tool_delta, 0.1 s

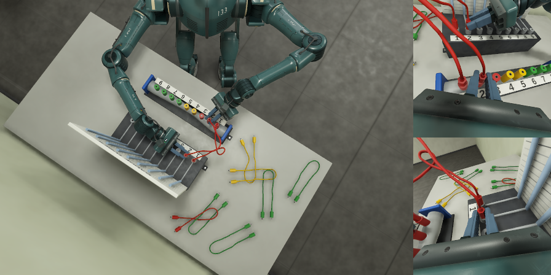R -98 1070 71, 72 46 -52, -59 0 -81, 15. L 10 1069 220, -65 62 -45, -57 0 82, 15. Base. Camera 1187, 0 99 13, 100 0 0

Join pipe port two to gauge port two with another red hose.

R502499500500501500485 L500500500500500500485 B500500500
